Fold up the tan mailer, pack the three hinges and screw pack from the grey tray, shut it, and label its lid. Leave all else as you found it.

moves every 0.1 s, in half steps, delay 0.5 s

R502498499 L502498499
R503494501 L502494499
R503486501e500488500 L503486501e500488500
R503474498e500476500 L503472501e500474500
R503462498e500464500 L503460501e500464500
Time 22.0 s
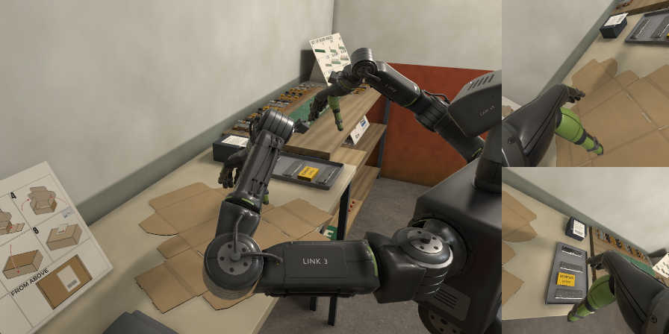C526 R554600533500600500434500575096t515488623i521606624m504606625r487607622l472604602e635591526 L497613451500600500565500424096t515512623i521394624m504394625r487393622l472396602e492599368

R503452501e499458498 L503452498e499460503
R503448501e496456498 L503448498e501458504
R502458499e497462499 L503458501e499462503
R502462499e501464502 L503462501e498464501
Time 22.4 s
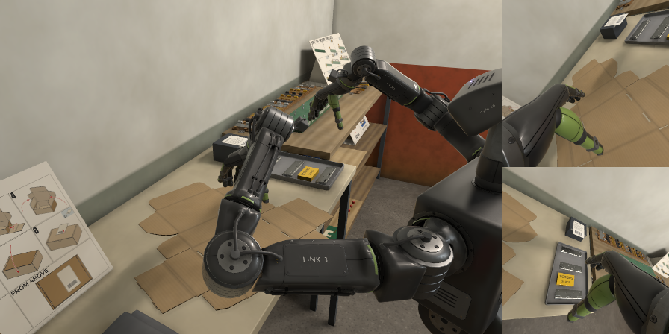C526 R554598533501600500434500575096t515488623i521606624m504606625r487607622l472604602e635590526 L497611451500600500565500424096t515512623i521394624m504394625r487393622l472396602e492598368

R503458501e501458502 L503458501e500458500
R504452499e500454500 L502450499e500454500
R503452498e500456500 L503452498e500456500
R503454498e500456500 L503454498e500456500
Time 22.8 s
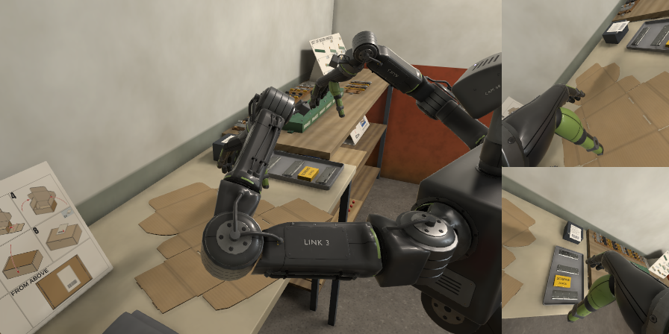C526 R554588533501600500434500575096t515488623i521606624m504606625r487607622l472604602e634581526 L497601451500600500565500424096t515512623i521394624m504394625r487393622l472396602e492590368

R502456499e500458500 L502456499e500458500
R503458501e500460500 L503458501e500458500
R503456501e500460500 L503456501e499460503
R504456499e500458500 L503454501e499460503
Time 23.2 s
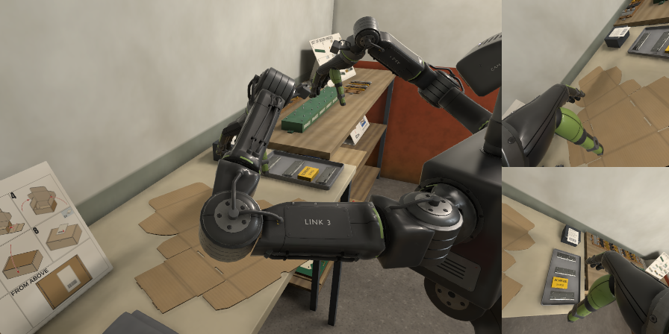C526 R554579533501600500434500575096t515488623i521606624m504606625r487607622l472604602e635572526 L497591451500600500565500424096t515512623i521394624m504394625r487393622l472396602e492581368

R503458498e500460500 L503458498e500460500
R502460499e500462500 L503460498e500460500
R502460499e498464501 L502460499e500462500
R504468499e501466502 L503468501e501462497
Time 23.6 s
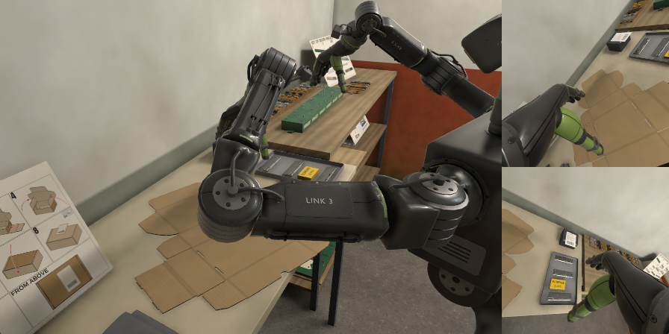C526 R554570533501600500434500575096t515488623i521606624m504606625r487607622l472604602e634562526 L497583451500600500565500424096t515512623i521394624m504394625r487393622l472396602e492571368

R504480499e502478503 L504480499e501474497
hold
L502496499
hold
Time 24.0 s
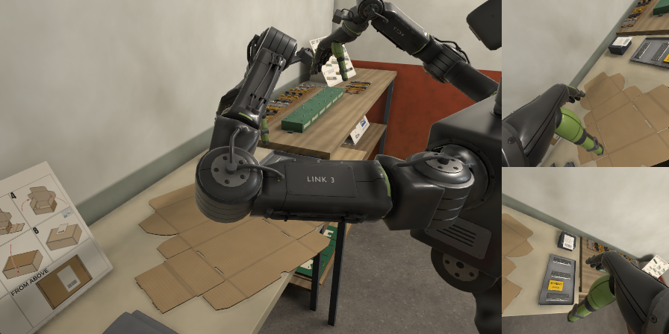C526 R554561533500600500434500575096t515488623i521606624m504606625r487607622l472604602e635553526 L497574451500600500565500424096t515512623i521394624m504394625r487393622l472396602e492563368

hold
hold
B500501502
B500503511
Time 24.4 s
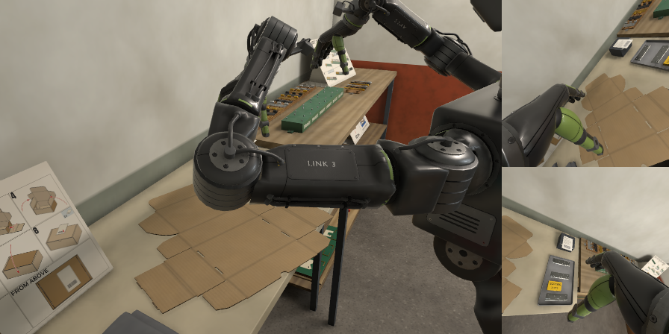C526 R554558533500600500434500575096t515488623i521606624m504606625r487607622l472604602e635548526 L497570451500600500565500424096t515512623i521394624m504394625r487393622l472396602e492557367

B500507527
B500511543
B499514556
B499517564
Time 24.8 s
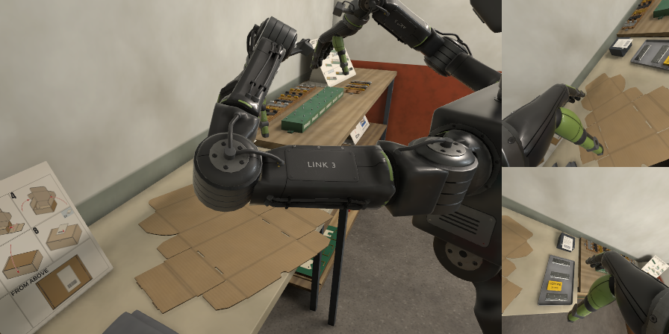C526 R554558533500600500434500575096t515488623i521606624m504606625r487607622l472604602e635549526 L497570451500600500565500424096t515512623i521394624m504394625r487393622l472396602e492557367

B499518567
B499518566
B499516561
B500513551
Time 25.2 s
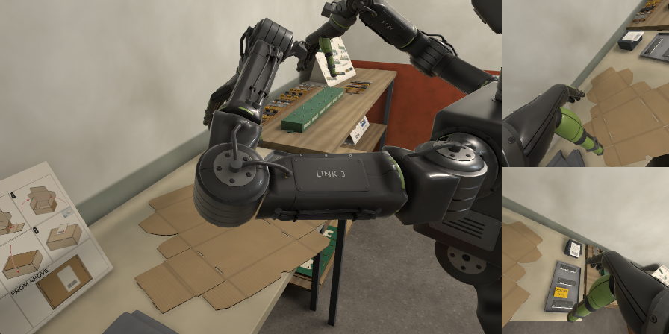C526 R540558524500600500427500569096t515488623i521606624m504606625r487607622l472604602e624549525 L491570438500600500572500430096t515512623i521394624m504394625r487393622l472396602e493557357

B500509536
B500505520
hold
hold
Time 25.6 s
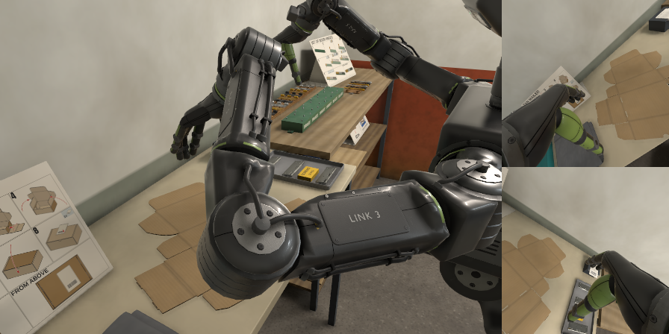C526 R512557500501600501415500553096t515488623i521606624m504606625r487607622l472604602e595548519 L482570405500600500584500446096t515512623i521394624m504394625r487393622l472396602e500557327

R502498502
hold
hold
hold
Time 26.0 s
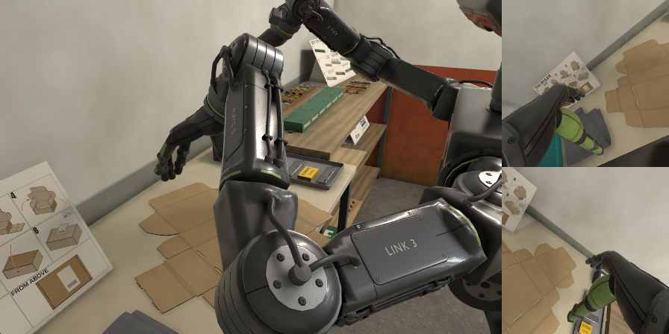C526 R502557487501600501411500545096t515488623i521606624m504606625r487607622l472604602e580549513 L480570390500600500589500454096t515512623i521394624m504394625r487393622l472396602e507557312

hold
hold
E498501
E483511
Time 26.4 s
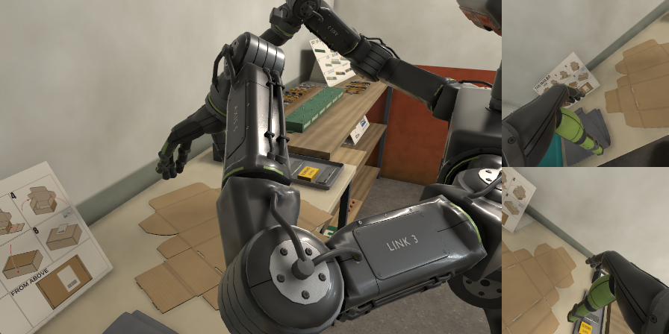C526 R502558488500600500411500545096t515488623i521606624m504606625r487607622l472604602e579548513 L480570391500600500589500454096t515512623i521394624m504394625r487393622l472396602e507557311

E460526
E443538
E445537
hold
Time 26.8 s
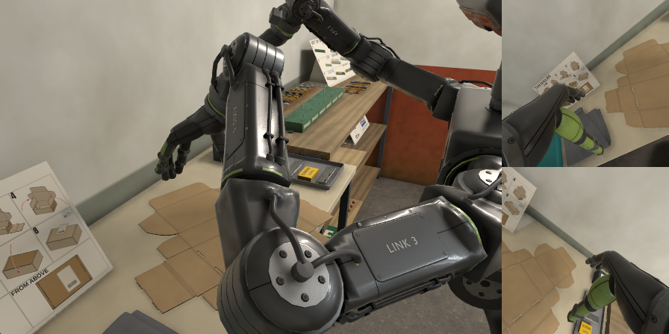C526 R502557488500600501411500545096t515488623i521606624m504606625r487607622l472604602e579548512 L480570391500600500589500454096t515512623i521394624m504394625r487393622l472396602e507557311

hold
hold
hold
hold
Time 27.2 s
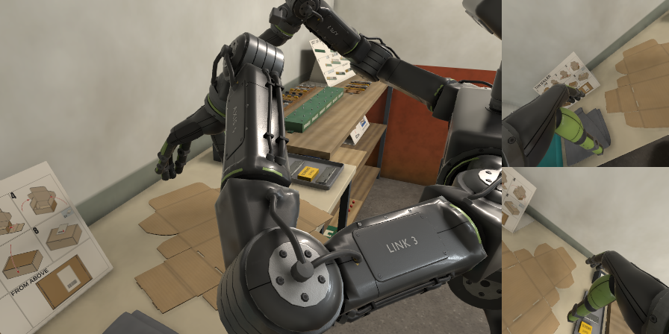C526 R502557488500600501411500545096t515488623i521606624m504606625r487607622l472604602e579548512 L480570391500600500589500454096t515512623i521394624m504394625r487393622l472396602e507557311

hold
hold
hold
R501500497496500502500
R498506487492500502500
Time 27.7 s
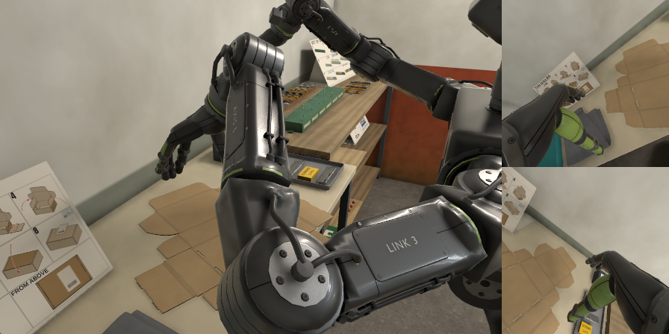C526 R502557488500600501411500545096t515488623i521606624m504606625r487607622l472604602e579548513 L480570391500600500589500454096t515512623i521394624m504394625r487393622l472396602e507557311

R494512479485498505500
R491516469477498507500e503514505
R489520461469500509500e506516508
R490522449462500508500e504524507
R492522439453500508500e504532509
R493520432443502506500e507536510
R497514426433506504500e510536511
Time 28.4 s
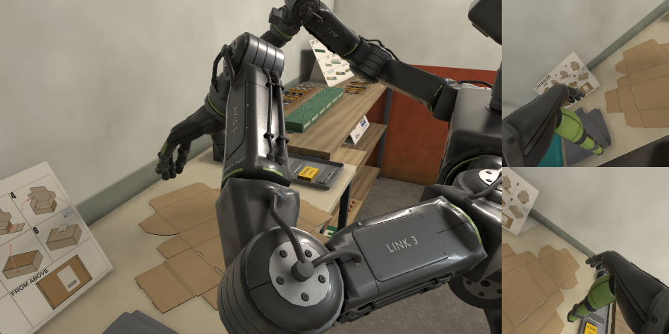C526 R501559485498600494410501544096t515488623i521606624m504606625r487607622l472604602e579550513 L480570391500600500589500454096t515512623i521394624m504394625r487393622l472396602e507557311

R503506420425508502500e512542512
R507494420418510496500e512548512
R512484425410512489500e513550509
R517472431402514482500e521548512
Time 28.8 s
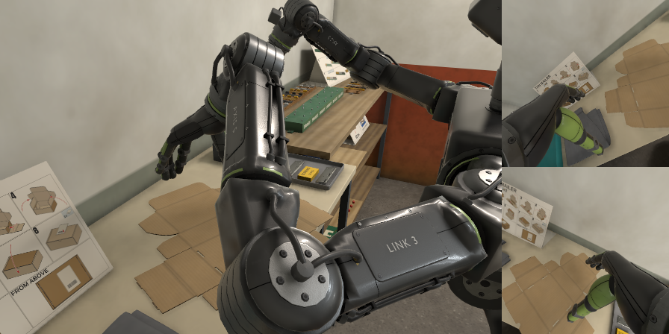C526 R498564473493594467410508543096t515488623i521606624m504606625r487607622l472604602e580555515 L480570391500600500589500454096t515512623i521394624m504394625r487393622l472396602e507557311

R519460444394516475500e522554509
R518448460389516466500e521554505
R514442479386514458500e522550505
R510438497382512451500e524548504
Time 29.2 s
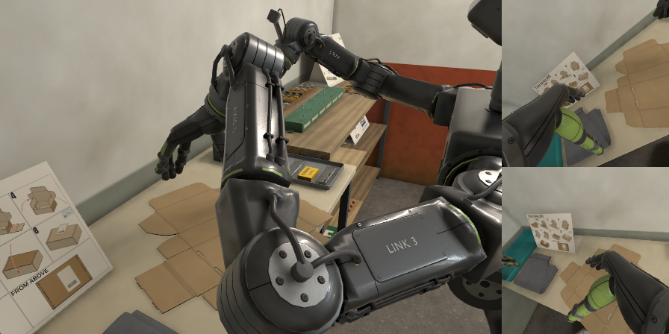C526 R497565454489563423412531537096t515488623i521606624m504606625r487607622l472604602e583564517 L480570391500600500589500454096t515512623i521394624m504394625r487393622l472396602e507557311

R504442518379510444500e522550500
R498450537376506439500e521546498
R493466553375504437500
R488486566374502435500
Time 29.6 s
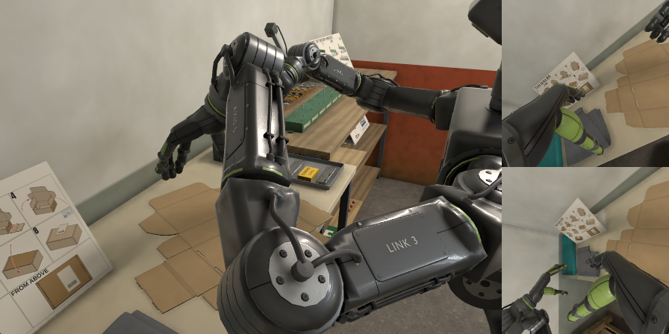C526 R500554440483494402425566509096t515488623i521606624m504606625r487607622l472604602e588575519 L480570391500600500589500454096t515512623i521394624m504394625r487393622l472396602e507557311

R485510572374498435500
R485534574375496437500
R487556573375498437500e523540493
R493576566379500440500e527532496
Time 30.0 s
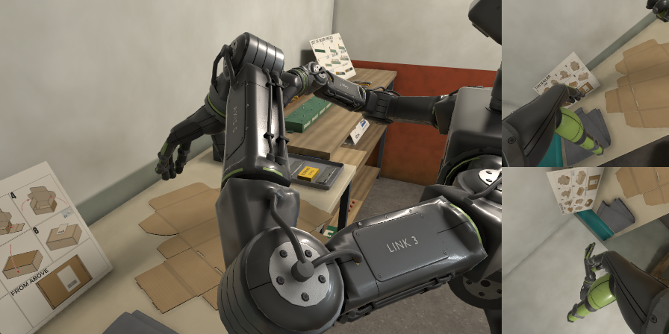C526 R500539445458430442454571447096t515488623i521606624m504606625r487607622l472604602e593584520 L480570391500600500589500454096t515512623i521394624m504394625r487393622l472396602e507557311

R500590558383502444500e526534494
R507600550388504446500e527534491
R515608539395508450500e525528492
R522610527401514453500e523524493
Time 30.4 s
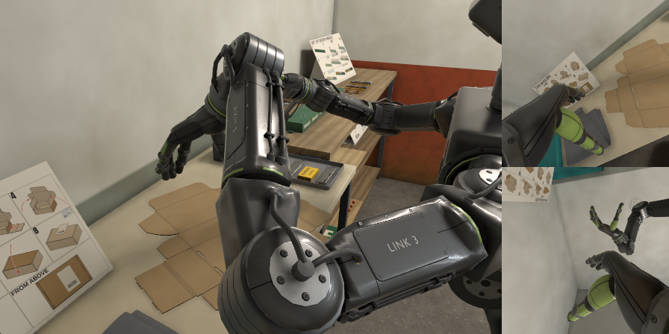C526 R495541463422438511477511403096t515488623i521606624m504606625r487607622l472604602e598594519 L480570391500600500589500454096t515512623i521394624m504394625r487393622l472396602e507557311

R530610516406518455500e521524494
R538602510417518459500e521518494
R542596504425520461500e521518494
R545586500435522463500e517514494
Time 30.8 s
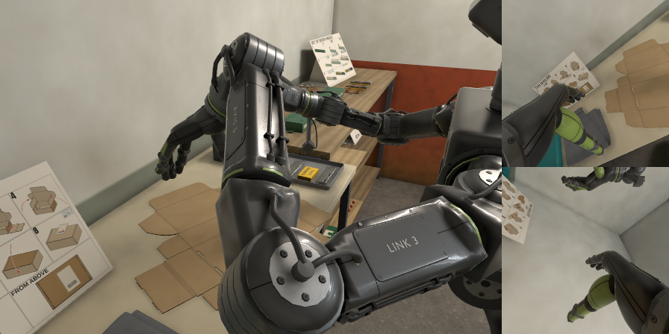C526 R493563477408504540465442426096t515488623i521606624m504606625r487607622l472604602e604600518 L480570391500600500589500454096t515512623i521394624m504394625r487393622l472396602e507557311

R545576496444522468500e515512495
R544564494453520472500e513510496
R540554491461518475500e511508495
R535542494469516478500e507506496
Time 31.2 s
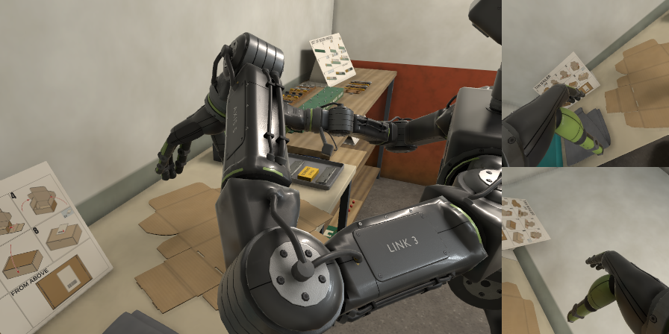C526 R499586481421554530440424476096t515488623i521606624m504606625r487607622l472604602e610606516 L480570391500600500589500454096t515512623i521394624m504394625r487393622l472396602e507557311

R529532495478514482500e504504498
R522524496485510487500
R514512497492506493500
R506504499496502497500
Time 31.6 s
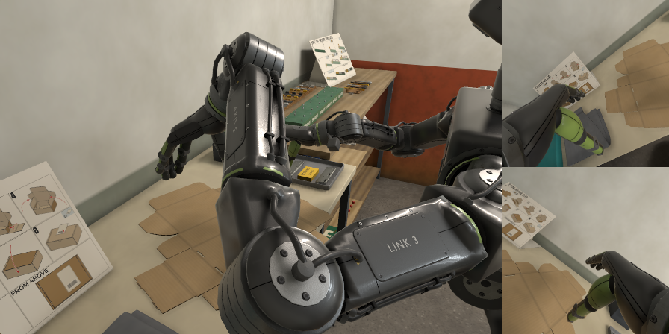C526 R509606480441581508422441520096t515488623i521606624m504606625r487607622l472604602e614609515 L480570391500600500589500454096t515512623i521394624m504394625r487393622l472396602e507557311

hold
hold
hold
hold
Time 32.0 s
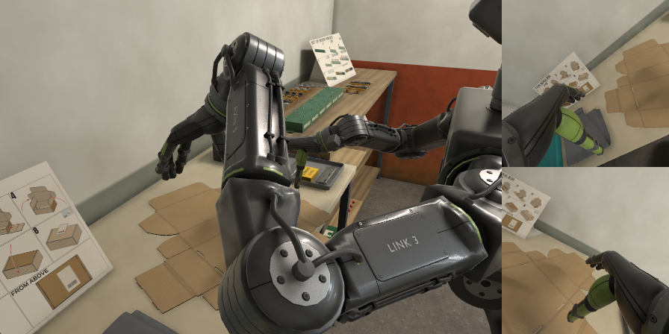C526 R516616477455589494418461541096t515488623i521606624m504606625r487607622l472604602e616610514 L480570391500600500589500454096t515512623i521394624m504394625r487393622l472396602e507557311

hold
R504496500
R504494500
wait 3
L501530511507518505500
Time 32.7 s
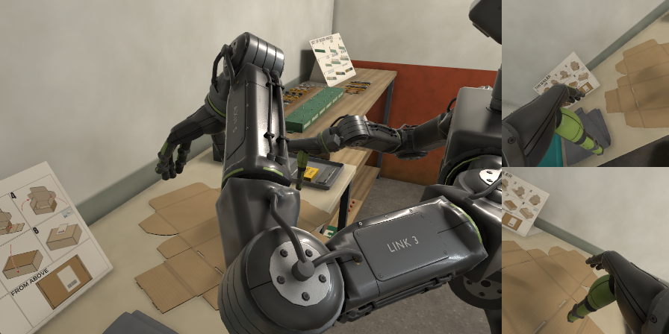C526 R517617477456590493418463543096t515488623i521606624m504606625r487607622l472604602e616610514 L480570391500600500589500454096t515512623i521394624m504394625r487393622l472396602e507557312

L500562522512536512500
L503582528516546514500
L503590532519552515500
L501596533521556514500
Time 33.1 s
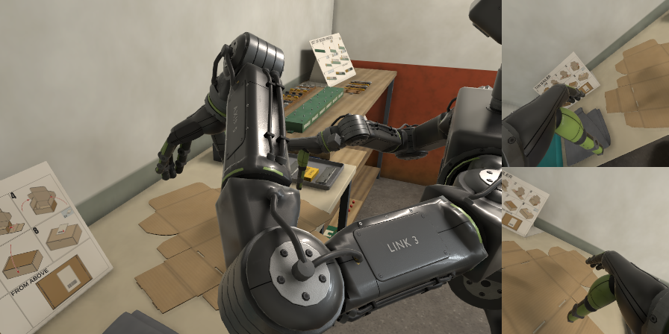C526 R517616477456590493418463542096t515488623i521606624m504606625r487607622l472604602e616610514 L480570391500600500589500454096t515512623i521394624m504394625r487393622l472396602e507557312

L499596534521556516500
L499594534521554516500
L500588531519550515500
L499572525515540513500
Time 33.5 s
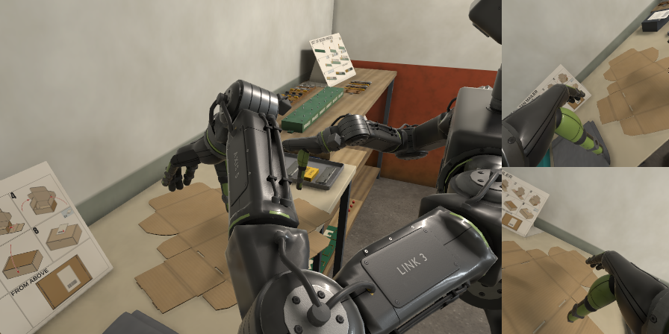C526 R517616477456590493418463542096t515488623i521606624m504606625r487607622l472604602e616610514 L480582395494600508576510436096t515512623i521394624m504394625r487393622l472396602e511564305

L500552518513528509500e497520508
L501528511507516505500e496508506
hold
hold
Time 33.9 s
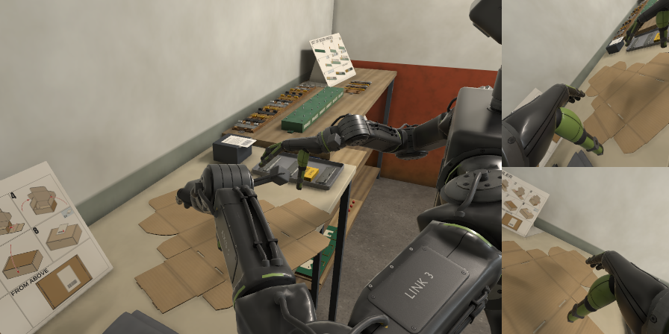C526 R517616477456590493418463542096t515488623i521606624m504606625r487607622l472604602e616610514 L479604405491596528538529412096t515512623i521394624m504394625r487393622l472396602e516573299

hold
hold
hold
L504496500
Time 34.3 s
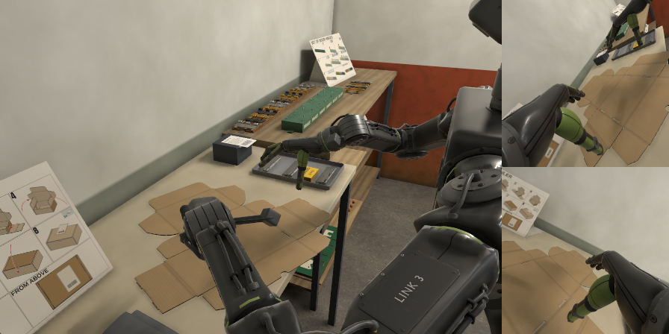C526 R517616477456590493418463543096t515488623i521606624m504606625r487607622l472604602e616610514 L479614408492593536521537410096t515512623i521394624m504394625r487393622l472396602e516577300

hold
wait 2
R479530497504496498500t500511501i500489501m500488500r500488500l500491505 L475512517501488497500t500489501i500511501m500512500r500512500l500509505
R455562495510492497500 L444528536503476496500
R442582495512492496500t500513501i500487500m500488500r500489500l501491504 L425538551504470496500t500487501i500513500m500512500r500511500l501509504
